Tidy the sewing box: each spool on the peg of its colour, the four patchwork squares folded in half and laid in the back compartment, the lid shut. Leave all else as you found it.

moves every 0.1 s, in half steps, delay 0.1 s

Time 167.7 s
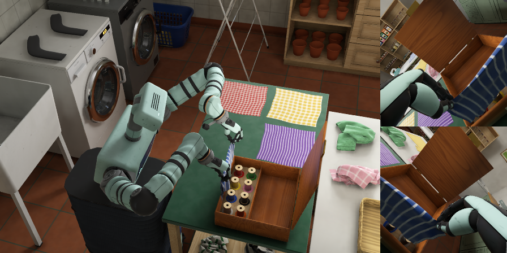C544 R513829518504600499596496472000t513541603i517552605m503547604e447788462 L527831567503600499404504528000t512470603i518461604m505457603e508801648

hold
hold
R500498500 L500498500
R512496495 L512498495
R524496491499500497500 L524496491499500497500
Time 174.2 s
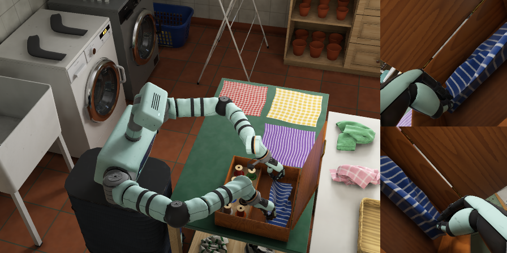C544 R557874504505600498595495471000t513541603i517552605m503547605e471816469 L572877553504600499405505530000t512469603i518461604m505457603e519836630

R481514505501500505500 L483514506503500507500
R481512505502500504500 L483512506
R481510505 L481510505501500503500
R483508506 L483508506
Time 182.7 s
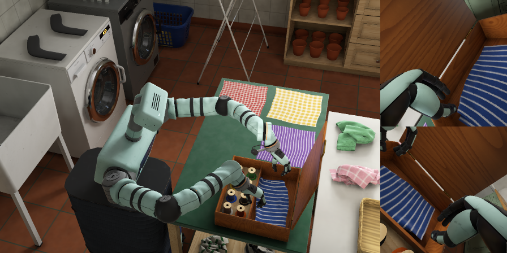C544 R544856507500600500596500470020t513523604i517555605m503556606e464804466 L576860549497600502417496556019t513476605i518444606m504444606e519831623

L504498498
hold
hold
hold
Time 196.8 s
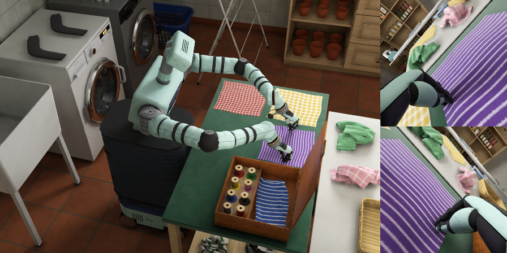C544 R588887590500600500596500471000t511537605i516543606m503541606e500826564 L603888639502600499404502529000t510454602i517465602m502457605e546843714

R497486501501500498500 L498492503501500503500
R497482501t508535477i497476485m502487492 L496486502
R497486501t507533478m502487492 L497486501i498515490
hold
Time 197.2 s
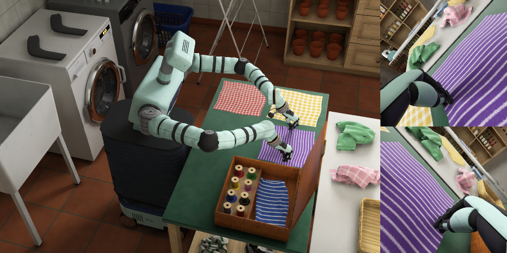C544 R588885590500600500596500471000t511544603i518539604m503540605e500825564 L603886639501600499404501529000t510455602i517466602m502457606e546843714

Rt501494501i500503501m500502500
Rt500493501i501503501
Rt500494500i501503501 Lt504491496i500502499m502507497
Rt500501498i501498499m500498499 Lt503496498i501499499m502506497
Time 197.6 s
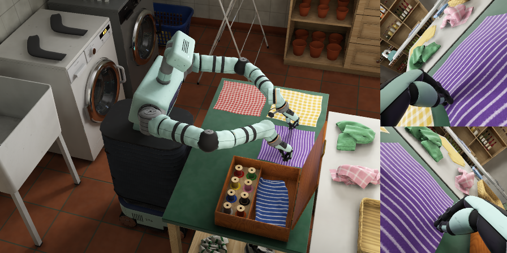C544 R588885590500600500596500471000t511541603i519541605m503542605e500824564 L603886639501600499404501529000t511455602i517466602m502457606e546842714

R497498501t500500499i501499500m499499500 L496498500t502500501i501497500m501504498
R497500501 Lt501502501i501496500m500503498
Rt499499499 Lt500504502i501495502m500503499
Rt499498500i500501500 Lt499507502i502495502m500502499
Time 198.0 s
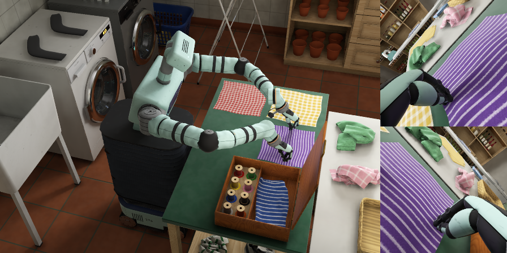C544 R588885590500600500596500471000t511540602i520541605m502541605e500824564 L603886639501600499404501529000t511456603i518463602m502456606e546842714

Lm500502500
Rt499500500i500501500 Lt499507502i502496502
Ri501501500 Lt499507502i502497502
Rt499495501i502506502m500505501 Lt499512503i502494503m500497501
R496498500t498476504i503523505m498520504 L496494500t498528503i503480505m498480503
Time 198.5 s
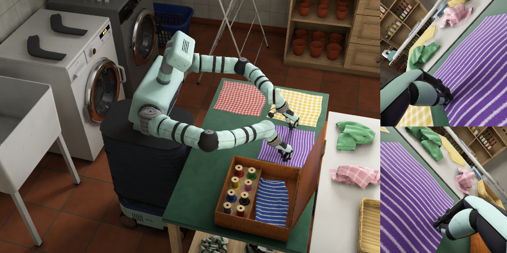C544 R588885590500600500596500471000t511539602i519539604m502541605e500824564 L603886639501600499404501529000t511458604i520460603m502457607e546842714

Rt498460503i503541503m498539503 L494494499t497540501i503462503m498465502
Rt500457500i501538500m500539500 Lt500542498i500459499m500462498
Rt502470497i500528497 Li498471497m502474497
Rt502485497i497516496m503513496 Lt502515498i497486497m503487497
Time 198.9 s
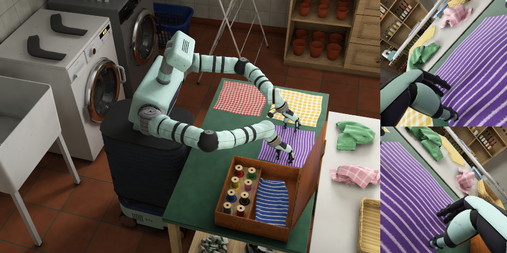C544 R588885590500600500596500471053t509507606i523571608m500574609e500824563 L603886639501600499404501529052t509492606i523428608m500427609e546842714

R497496501m502505498 Lt502505499i497495499
Rt501498500i497505498 Lm501498499
Li498500500
Rt501500501 Lt501500500m500500499
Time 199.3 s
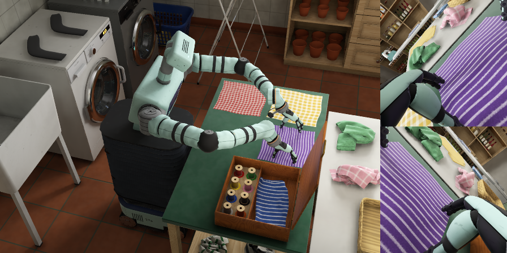C544 R588885590500600500596500471080t511492603i519583606m503586606e500824563 L603886639501600499404501529080t511507604i520413605m503414606e546842714

hold
Rt501501501i499503499 Lt501500500i499500500
hold
hold
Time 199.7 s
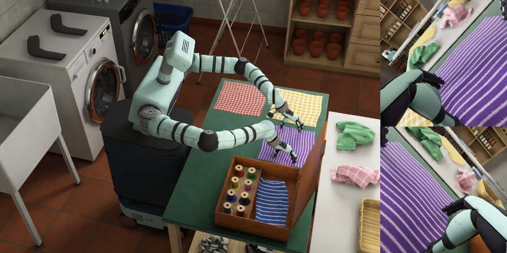C544 R588885590500600500596500471080t512492604i518583606m503587606e500824563 L603886639501600499404501529080t512507604i518414605m503414605e546842714

Ri500503499
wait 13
R497500501 L497500501
R497506501 L497506501
R497508501 L497508501
R497506501 L499506502
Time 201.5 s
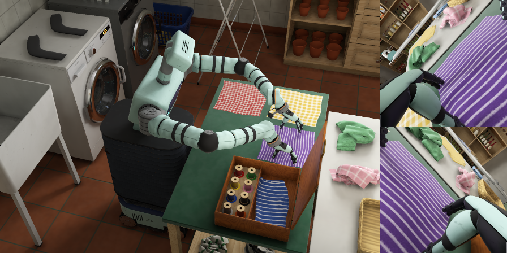C544 R588886590500600500596500471080t512492604i517583606m503587606e500825563 L603887639501600499404501529080t512507604i518414605m503414605e546843714

R497502501 L499502502
L496500502
R498500499m501499499
Lt501501500
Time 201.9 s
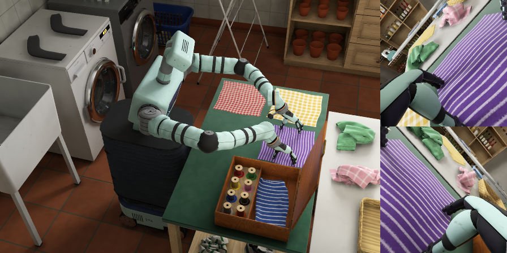C544 R588887590501600500596499471080t512492604i517583606m503587606e500826564 L603888639501600499404501529080t512507604i518414605m503413605e546843714

hold
R497500501i500503499m500499500
Ri500504498 L497502501
R497502501
Ri500505498m500499501
Lt501502499
R500504500i500506498 Lm500501501
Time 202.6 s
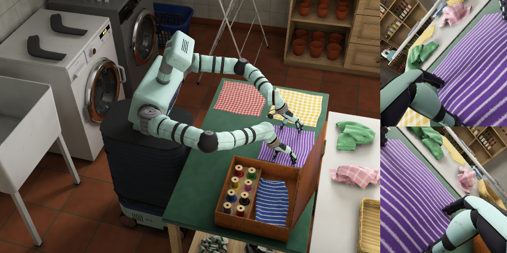C544 R588887590501600500596499471080t512493604i517584606m504587605e500826563 L603888639501600499404501529080t513506604i518414605m504413605e546843714

Rt501500500
R497504501i500504499 L500504500m500502501
Ri500501500 L500504500
Ri500499500 Lt500501500
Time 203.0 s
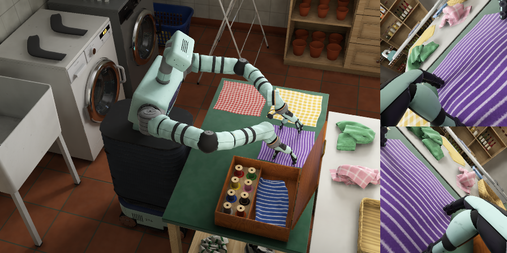C544 R588887590501600500596499471081t512492604i517587605m504586605e500826564 L603888639501600499404502529080t513508604i518414605m504413605e546844714

L497504501501500503500
hold
Lt500500499
Lt500499499
